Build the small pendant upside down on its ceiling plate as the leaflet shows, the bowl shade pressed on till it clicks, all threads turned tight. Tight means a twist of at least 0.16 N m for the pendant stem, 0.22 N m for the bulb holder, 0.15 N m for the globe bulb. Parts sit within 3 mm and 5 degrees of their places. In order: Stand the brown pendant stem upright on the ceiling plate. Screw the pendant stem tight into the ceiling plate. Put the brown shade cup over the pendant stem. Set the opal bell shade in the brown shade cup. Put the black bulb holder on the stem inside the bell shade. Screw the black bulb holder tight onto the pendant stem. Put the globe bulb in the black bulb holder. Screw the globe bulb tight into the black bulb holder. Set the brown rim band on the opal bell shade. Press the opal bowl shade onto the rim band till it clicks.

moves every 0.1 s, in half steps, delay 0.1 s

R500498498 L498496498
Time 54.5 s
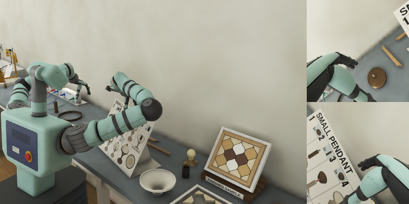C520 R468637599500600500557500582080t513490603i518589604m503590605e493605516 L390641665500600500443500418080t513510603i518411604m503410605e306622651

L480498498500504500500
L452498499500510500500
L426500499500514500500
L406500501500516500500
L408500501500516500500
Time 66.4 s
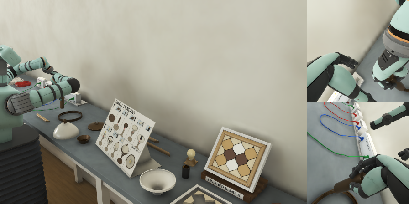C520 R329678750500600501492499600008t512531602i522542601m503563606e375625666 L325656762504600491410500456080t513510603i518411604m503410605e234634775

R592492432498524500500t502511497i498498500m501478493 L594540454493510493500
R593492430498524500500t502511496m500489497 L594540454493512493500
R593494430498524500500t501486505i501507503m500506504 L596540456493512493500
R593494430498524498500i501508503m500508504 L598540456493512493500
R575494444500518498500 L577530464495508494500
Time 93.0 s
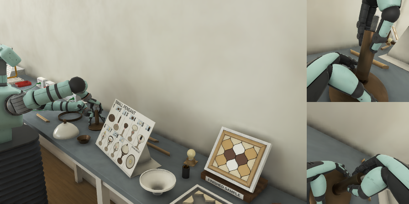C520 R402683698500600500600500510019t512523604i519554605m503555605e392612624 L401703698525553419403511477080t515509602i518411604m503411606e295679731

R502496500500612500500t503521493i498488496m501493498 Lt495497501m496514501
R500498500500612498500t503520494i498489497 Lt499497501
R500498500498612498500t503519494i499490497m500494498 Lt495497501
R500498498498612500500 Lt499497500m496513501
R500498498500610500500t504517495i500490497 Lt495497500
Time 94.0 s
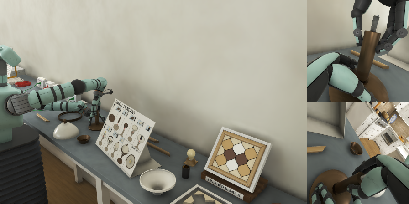C520 R402683697501600500454500411019t513523604i518555605m503556605e384624654 L401703698525553419403511477080t515509603i518411604m504411606e295679731

R498498498502598502500t503522492i498485494m501491496 Lt499497500
R500498498500554502500 Lt495497500
R500496498500516500500t503523491i498484494 Lt495497500
R498496500t503525490i499482493m500490496 Lm495511501
Rt504526489i500481493
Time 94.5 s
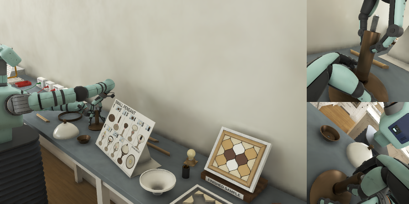C520 R402683697500600499413500450019t514524604i517555605m503555605e389632648 L401703698525553419403510477080t515509602i518411604m504411605e295679731

hold
Rt503524491i500482494 Lm496512502
Rt502523491i499483494
Rt501521493i498485495m501492497
Rt500509498i499494498m501497499 Lt499498501m496511502
R498498500500496500500t500499500i501500500m500501500 Lt495497500
R498498500500486500500i501501500m500501500
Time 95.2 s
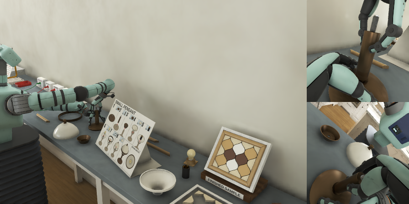C520 R402683697500600500413500450019t514523604i517556605m503555605e389632648 L401703698525553419403511477080t515509602i518411604m503411605e295679731

R498498500500476500500t500499500i501501500m500502500
R498498500500444500500t500498500i500502500m500502500
R500498500500406500500t500496500i500503500m500503500
R500496500500390500500m500503500
R498496500500386500500i500501500 Lt498498500
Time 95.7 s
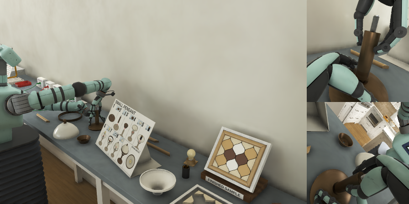C520 R402683698500600500444500417025t515521604i519559605m502559605e385626654 L401703698525553419403510477080t515508602i518411604m503411606e295679731

R498498500500384500500t499499500e499464490 Lt495498500m495511501
R500498500500386500500i499500500m501500500
R498498500500386500500t498500500
R498498500500386500500e517476454 Lt495497500
R496496502500388500500t499500500
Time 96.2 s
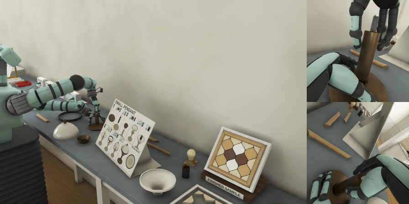C520 R402684698500600500550500414029t514518604i518560605m503561605e385615649 L401703698525553419403511477080t515509602i518411604m503411605e295679731

R496498500500388500500
R498500498500386500500 Lt499498501
R498498500500386502500e527508409 Lt495498500m496511501
R496498500500386502500 Lt495497500
R498498498502388502500
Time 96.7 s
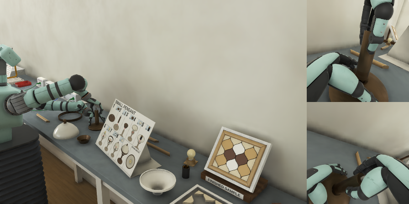C520 R402683698500600499600500507029t513518604i518560605m503561605e392611629 L401703698525553419403511477080t515508602i518411604m503410605e295679731

R498496498502388502500
R498498498500390502500
R502498498502426502500
R504496502504474502500
hold
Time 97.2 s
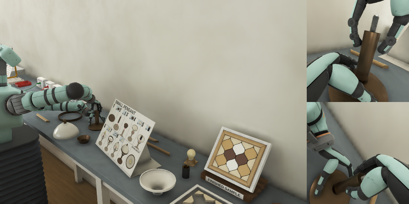C520 R401683698501600500550500587029t513518604i518560605m503561605e394615607 L401703698525553419403510477080t515508602i518411604m503410605e295679731

Lm496510501
Lt496498500
hold
Lt499498500
Rt500501500i500498500m500498500 Lt495497500
Rt500504500i500495500m500495500
R496496498498500500500i500495500m500495500
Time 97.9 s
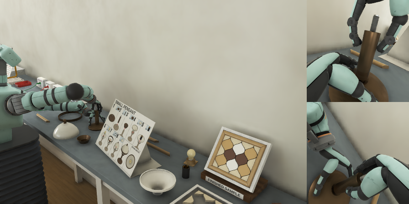C520 R401683698500600501549499587028t513519604i518560605m503560605e394615607 L401703698525553419403511477080t516508602i518411604m503411605e295679731

Rt500504500i500495500m500495500
R498498500t500507499i500495499m500498499
R498498500500504500500t502521493i499486495m500493497
R498498500500510500500t504534484i499477490m501489494
R500498500500524500500
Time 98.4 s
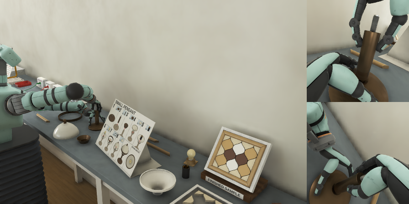C520 R401683698500600500551500586020t513523604i518555605m503556605e394615607 L401703698525553419403510477080t515508602i518411604m503410605e295679731

R500498502500542500500t503527489i498481493m501490496
R498498502500570500500t503525491i496484494m500490497
R500498502500596500500t504527489i496483493m500489496e494484579
R502498502500610498500t504522492i498485495m500491497
R502498502498612498500t503521492
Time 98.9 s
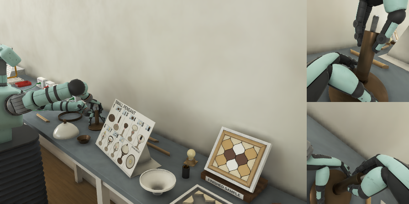C520 R401683698499600500592501539019t513523604i518554605m504555605e393613617 L401703698525553419403510477080t515508602i518411604m503410605e295679731

R502498500498610500500t503522492
R502498500500610498500i500486495m500493497
R500498500500612498500t502521493m500493498
R500498498498612500500
R500498498498610500500i499488496
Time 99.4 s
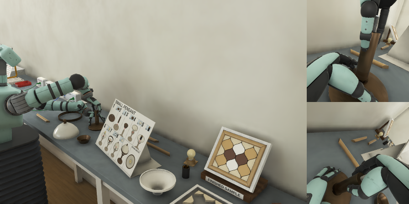C520 R402683698500600500578500437019t513523604i519554605m503555605e388612641 L401703698525553419403510477080t515508602i518411604m503410605e295679731

R500498498500610500500t503520494i498488496
R500498498500610500500t503519494e488542539
R500498498500608500500m501493497
R498498498500608500500t503518494i499488496
R498498498500610500500
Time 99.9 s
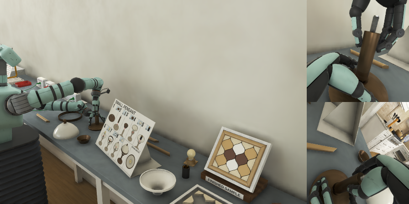C520 R402683697500600500481500402019t513523604i518555605m503555605e384621654 L401703698525553419403510477080t515508602i518411604m503410605e295679731

R498498498500610500500t503520493i499486495
R498498498500606500500t502522493i499485495m500492497
R498498498500572500500t502522492i499484494
Rt502521493i499485495
R498498498500504498500t501515496i498489497m500494498
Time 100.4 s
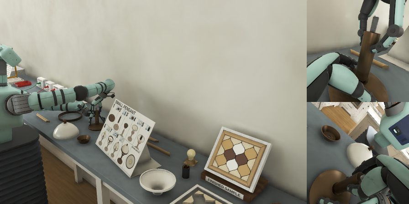C520 R402683697500600500414499450019t513523604i519555605m503556605e388631648 L401703698525553419403510477080t515508602i518411604m503410605e295679731

hold
Rt502515496
Rt502514496
R498498500i500490497m501495498
Rt501513496
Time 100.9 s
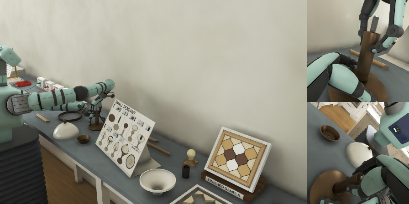C520 R402683697500600500413500450020t513523604i517555606m503555605e389632648 L401703698525553419403510477080t515508602i518411604m503410605e295679731

hold
Rt500508498i499494498m500497499
R498498500500498500500t500501500i499499500m500499500 Lm496510502
R498498500500492500500t500499500i500501500m500501500
R498498500500482500500t500499500i500501500m500501500
R498498500500462500500t500498500i500502500m500502500
R500498500500424500500t500497500i500502500m500503500
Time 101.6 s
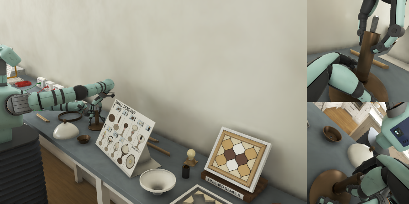C520 R402683697500600500417500444023t514521605i518557606m503557605e388631649 L401703698525553419403510477080t515508602i518411604m503410605e295679731

R500498500500396500500t500496500i500503500m500504500
R498498500500386500500t500498500i500503500e485464516
R498498500500386500500t499499500m500501500 Lm496510501
R500498500500386500500
R500496500500386500500
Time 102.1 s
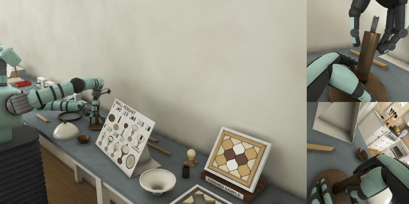C520 R402684698500600500496500400030t514518604i518561606m503561606e384621654 L401703698525553419403510477080t515508602i518411604m503410606e295679731

R498496500500386500500i500499500e516474458
R496498502500386500500
R498498500500388500500
R496498500500388500500
R496498500500386502500
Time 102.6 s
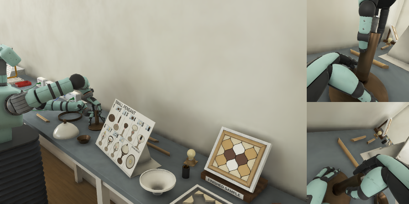C520 R402683698500600500588500453030t513518604i518560606m503561605e388612640 L401703698525553419403510477080t515508602i518411604m503410605e295679731

R498498498500386502500
R498500498500388502500
R498500498500388502500
R498498498502386502500
R500496498502404502500 Lm496510500
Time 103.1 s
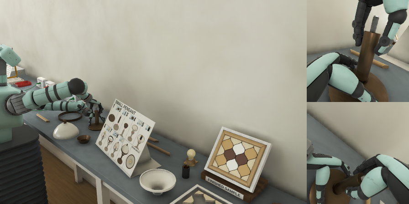C520 R401684698501600499581500558030t513518604i518560606m503561605e393613616 L401703698525553419403510477080t515508602i518411604m503410605e295679731

R502496500502450502500
R502498502502488502500
hold
Lm496510501
hold
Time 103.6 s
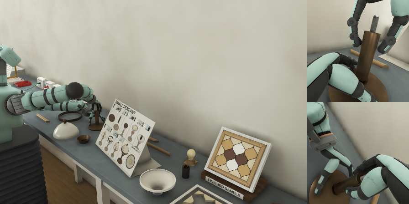C520 R401683698501600500548500588030t513518604i518560606m503561605e393614607 L401703698524553419403510477080t515508602i518411604m503410605e295678731

Lm496510502
hold
Rt500502500i500495500m500497500
Rt500505500i500493500m500494500
Ri500494499
R500498500500502500500t500505500m500495500
Rt500506499i499493498m500498499
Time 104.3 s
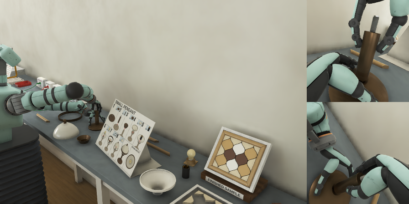C520 R401683698500600500548500588023t513521605i518556606m503556606e393614607 L401703698525553419403510477080t515508602i518411604m503410605e295678731

R498498500500504500500t502521493i499484495m501494497
R498498500500510500500t503532486i499477491m501490495
R500498500500526500500
R500498500500544500500t503529488m500490496
R500498502498574500500t503525490i492486494
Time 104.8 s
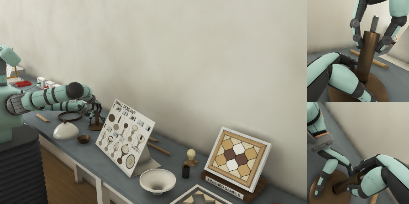C520 R401684698500600500558500582016t512523604i524549605m504555605e394614608 L401703698525553419403510477080t515508602i518411604m503410605e295678731

R502498504498600500500t505521492i491491496m500491497
R504498502500610498500t505516495i493493497m501493498
R504498498500610498500t505513497i497493498m501494499
R504498496500610498500t502511497i498494498m501495498
R502498496498612500500t501510497m501496498
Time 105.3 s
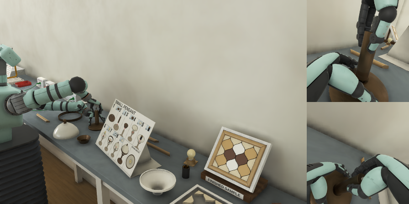C520 R402684698500600501600500505018t514523604i519552605m503556605e392612628 L401703698525553419403510477080t516508602i518411604m504410605e295679730

R500498498498612500500t499508498i498495499m501497499
R498498496498610500500t499510498i499493499m501496499
R498498496500610500500t500515496i499490497m500494498
R498498496500610500500t500516495i499488496m500493497
R498498496500610500500t500514496i499489496
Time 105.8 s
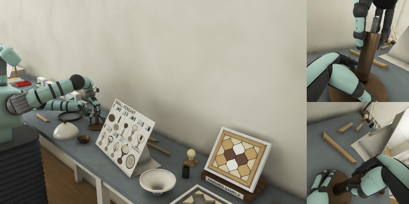C520 R402684698500600500552500414019t515523604i518553606m503556605e386615648 L401703698525553419403510477080t516508602i518411604m504411605e295679731

R496498498500610500500t499513497i499490497m501494498e493544529
R496498498500610500500t499512496i499491497
R496498500500610502500
R496498500502610502500t499511497i499491497
R496498500502604500500
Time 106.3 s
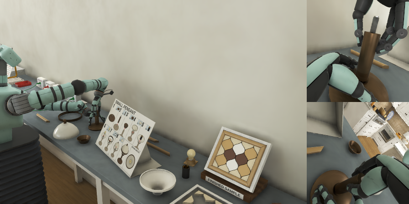C520 R402684697500600499449500414018t515524604i518554606m504556606e385626654 L401703698525553419403510477080t515508602i518411604m503411605e294679731

R496498500500566500500t498511497i499489497
R498498502500524500500t498512496i499489496m500493497
R498498504502504500500
Lm496509502
Rt498514496m500493498
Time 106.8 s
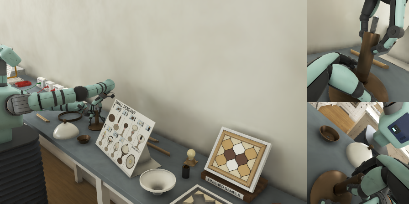C520 R402684697500600499413499451018t515523604i518553606m503556605e389632648 L401703698525553419403510477080t515508602i518411604m503411605e295679731

Rt499517495i499487496m501492497
Rt499518494i499486495m501491497 Lm496509501
hold
R498498502502496500500t499509498i499493498m500495499
R498498502502494500500t499500500i499500500m499500500
R498498502502488500500t500499500i499501500m499501500 Lm496508501
R500498502502478500500t499498500i499502500m500502500
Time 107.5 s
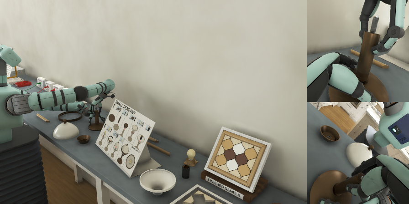C520 R402684697500600499414499449020t515523604i519554606m503557606e389632648 L401703698525553419403510477080t515508602i518411604m503411605e295679731

R500498502502452500500t499498500i500502500m500502500
R500498502502414498500t499497500i500502500m500503500
R500498502502390498500t500496500i500503500m500503500
R500498500500384500500t500498500i500502499e487464511
R500498500500384500500
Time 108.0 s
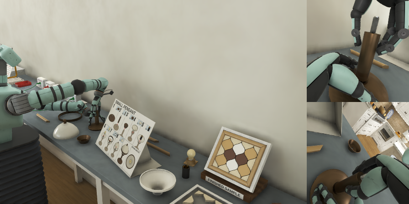C520 R402684698500600500467500405028t515519604i519559606m503560606e384624654 L401703698525553419403510477080t515508602i518411604m504411605e295679731

R502498500500384500500t499500500i500503500
R500496500500386500500i499502500
R498496500500386500500e516472456
R498498500500386500500t499500500
R498498500500388500500
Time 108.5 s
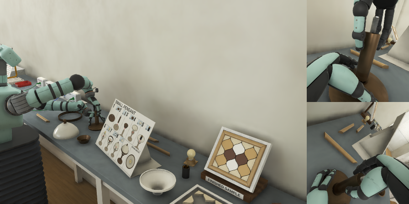C520 R402684698500600500571500430030t514518604i518561605m503561606e386615647 L401703698525553419403510477080t515508602i518411604m503410605e295679731

R498498500500388500500 Lm496508500
R498498500500386500500e527504413
R498498498500386502500
R498498498500388502500 Lm496508501
R498500498500388502500
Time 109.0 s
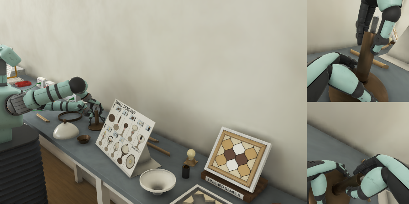C520 R401684698500600499594500533030t513518604i518561605m503561606e392612625 L401703698524553419403510477080t515508602i518411604m503410605e295679731

R498500498500386502500
R500498498502412502500
R504496500504460502500
R502496502 Lm496508502
hold
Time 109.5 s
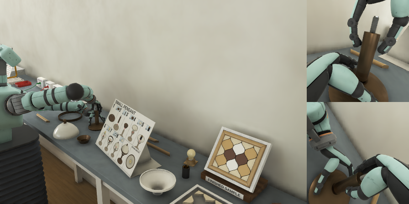C520 R401684698501600500548499588030t513518604i518561605m503561606e394616607 L401703698524553419403510477080t515508602i518411604m503410605e295679731

hold
hold
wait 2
Rt499503500i500497500m500496500
R500500500t499505500i500495500m500494500
R500500500500502500500i500495500m500494500
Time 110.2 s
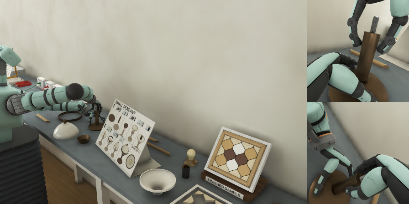C520 R401684698500600500548500588027t513519604i518560605m503559606e394616607 L401703698525553419403510477080t515508602i518411604m503410605e295679731

Rt500499500i500495500m500495499
R498498500500504500500t501510497i500494498m500497498
R498498500500512500500t502526491i499485495m501493497
R500498500500528500500t504538482i499478490m501489495
R500498500500548500500t505537482i499477490m501488495
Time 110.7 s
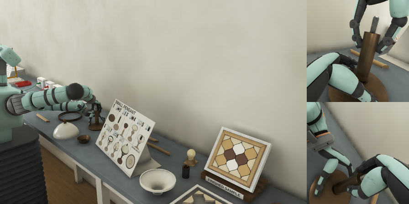C520 R401684698500600500555500583019t512523604i518555605m504555605e394616607 L401703698525553419403510477080t515508602i518411604m503410605e295679731

R500498502498576500500t505537481i498476489m500486494e498486557
R502498504498598500500t506535483i497478490
R502498502500608498500t504533485i502479491m501488495
R502498502500612498500t503529488i499483494m501491497
R502498502500612500500t504524491i493492497m501492497
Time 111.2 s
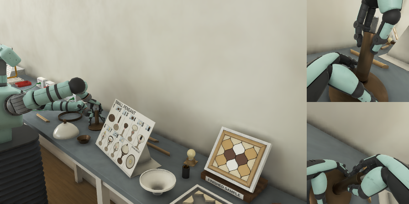C520 R401684698500600500599500514017t512523604i523550604m503554605e393613623 L401703698525553419403510477080t515508602i518411604m503410605e295679731

R502498498500612500500t504520494i495493498m500493498
R502498498498612498500t504516495i497494498m501494498
R502498498498610500500t503514496i498494498m501495498
R502498496500610500500t502512497i499495498
R500498496500610500500i499494498
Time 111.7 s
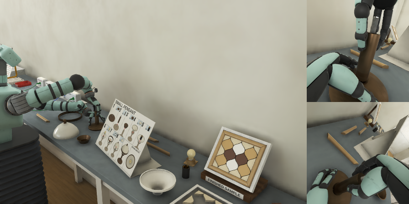C520 R402684698500600500559500419019t513523604i518554605m503556606e387614646 L401703698525553419403510477080t515508602i518411604m504410605e295679731

R498498496500610500500t502518494i499491497m501492497
R498498498500608500500t502523492i499488496m501490496e493544527 Lm496508501
R498498498500608500500t502525491i499486495
R498498498500610500500i499485495m501489496
R498498498500610500500
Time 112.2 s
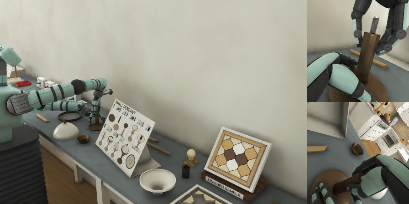C520 R402684697500600500457500410018t514524604i519554605m503556605e384624654 L401703698525553419403510477080t515508602i518411604m503411605e295679731

R498498498500602500500
R498498498500562500500t501521492i498486495
Rt500520493i498487496m501490496
R498498500502502498500t500516495i498490497m501491497
Rt500513496i498492498m501492497
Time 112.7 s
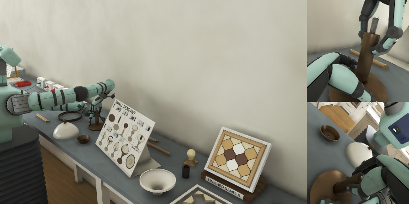C520 R402684697500600500413499450018t514524604i519554605m503556606e389632648 L401703698525553419403510477080t515508602i518411604m503410605e295679731

R498498500t500514496
Rt500515495i499491497
Rt500516495i499490497
Rm500491497
Rt500517495i499489497
R498498500500498500500t500508498i499495499m500496499
R498498502500496500500t500499500i500501500m501500500
R498498502500488498500m501501500
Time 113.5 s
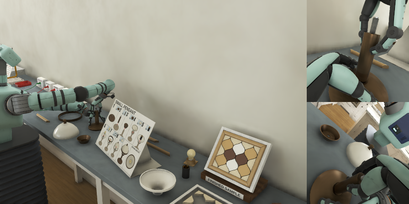C520 R402684697500600500413500450019t514523604i518554605m503556606e389632647 L401703698525553419403510477080t515508602i518411604m503410605e295679731

R498498500500478498500t500498500i500502500m501502500
R498498500500448500500t499498500i500502500m500502500
R500500502500412500500t499497500i500503500m500503500
R500498502500390498500t500496500i500503500m500503500 Lm496508500
R500496500500384498500t500497500e491466507
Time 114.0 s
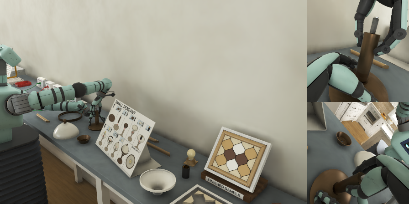C520 R402684697500600500440500420026t514520605i518558605m504559606e385627654 L401703698525553419403510477080t515508602i518411604m504410605e295679731

R500496498500386500500t500499500
R500498500500386500500t499500500m500500499
R498498502500386500500 Lm496508501
R498498502500386500500i499500500
R498498500500388500500 Lm496508502
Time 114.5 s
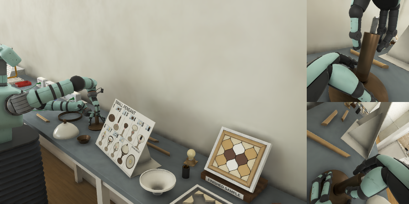C520 R402684698500600500546500411030t513518605i518560605m504561605e386617649 L401703698524553419403510478080t515508602i518411604m503410604e295679731

R496496498500388500500e524486435
R496498498500386500500
R498498500500386502500
R498498500500388502500
R498498498500388502500
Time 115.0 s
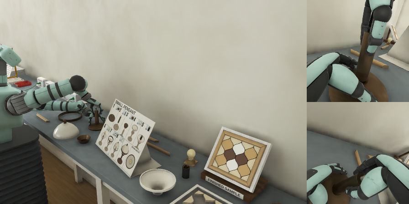C520 R401684698500600499600500502030t513518605i517560605m504561605e391612630 L401703698525553419403510477080t515508602i518411604m503410605e295679731

R498500498500386502500
R498500498500386502500
R502496498502418502500 Lm496509502
R504494500504466502500
hold
